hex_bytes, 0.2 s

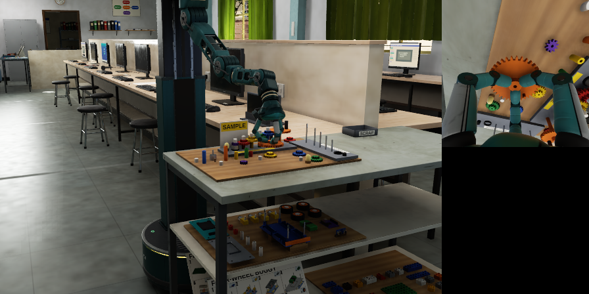R 180 378 1593, 0 100 0, -28 0 96, 16, tips 0 -16 135, 14 8 136, -15 8 136. Base. Camera 1241, 0 24 97, 100 0 0

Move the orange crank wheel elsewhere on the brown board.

8027FF8C6800800800FD58008008008008008008008007F4800800800
